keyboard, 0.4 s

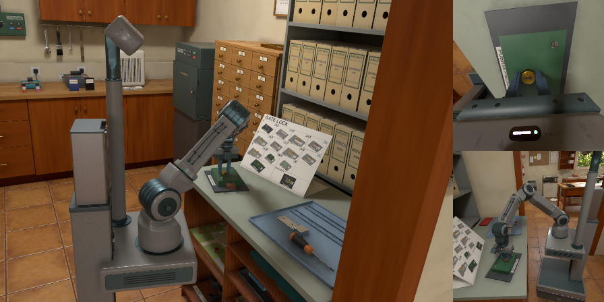R 34 698 1619, 0 100 1, 97 0 25, 27. Base. Camera 750, 2 35 94, 100 -7 0

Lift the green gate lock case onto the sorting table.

> r7 x10
